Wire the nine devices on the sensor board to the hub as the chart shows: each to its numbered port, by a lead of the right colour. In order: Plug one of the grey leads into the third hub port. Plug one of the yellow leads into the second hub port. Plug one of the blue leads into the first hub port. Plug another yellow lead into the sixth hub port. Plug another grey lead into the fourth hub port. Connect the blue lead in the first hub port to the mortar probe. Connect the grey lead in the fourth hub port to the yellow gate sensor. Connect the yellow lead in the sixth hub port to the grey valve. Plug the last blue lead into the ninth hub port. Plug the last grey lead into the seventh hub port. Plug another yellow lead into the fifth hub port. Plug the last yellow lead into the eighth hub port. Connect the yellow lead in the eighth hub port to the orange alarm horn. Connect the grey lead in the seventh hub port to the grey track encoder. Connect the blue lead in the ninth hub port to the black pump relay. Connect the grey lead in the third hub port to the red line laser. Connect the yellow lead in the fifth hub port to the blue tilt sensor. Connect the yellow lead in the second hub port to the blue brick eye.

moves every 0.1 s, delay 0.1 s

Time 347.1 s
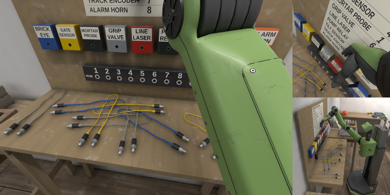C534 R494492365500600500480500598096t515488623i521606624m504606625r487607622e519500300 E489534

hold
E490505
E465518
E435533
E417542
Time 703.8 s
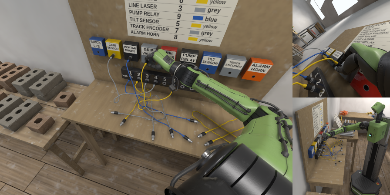C546 R502586396442550565452415522009t518530624i516563626m507545564r490543556e593587308 E466546

Rt498497500i500503499m499499508r500499505
Rt498500500r500499505
Rt499501500i500499500r500499505
R499501499502499500500m500500502r500499505
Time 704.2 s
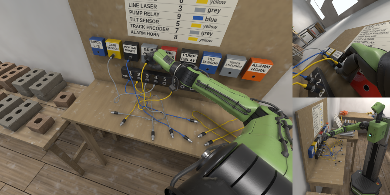C546 R502586396442550565452415522013t516527624i516567625m506543571r490541563e593587308 E466546

R498502498504498499500m500500502
R497502498504498499500m500500502
R497501498504498500500m500500502
R497501498503499500500
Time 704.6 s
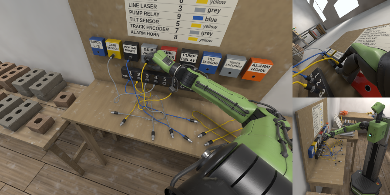C546 R502587396441547566450415517012t515528624i515566626m506543573r490540566e592589308 E466546

hold
R500500500501500500500
R500500500
hold
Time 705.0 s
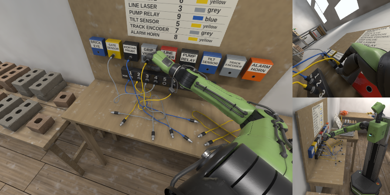C546 R501587396441546566450414514012t515528624i515566626m506543574r490540566e591590308 E466546

hold
hold
hold
hold
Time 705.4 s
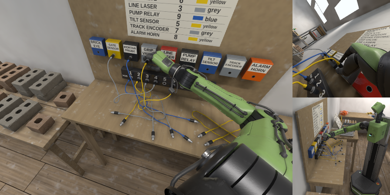C546 R501587395441546566450414514012t515528624i515566626m506543574r490540566e591590308 E466546

hold
hold
hold
hold
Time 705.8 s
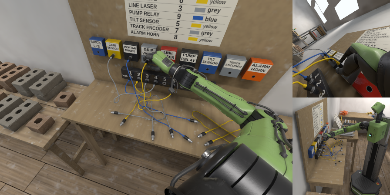C546 R501587395441546566450414514012t515528624i515566626m506543574r490540566e591590308 E466546

hold
hold
hold
hold
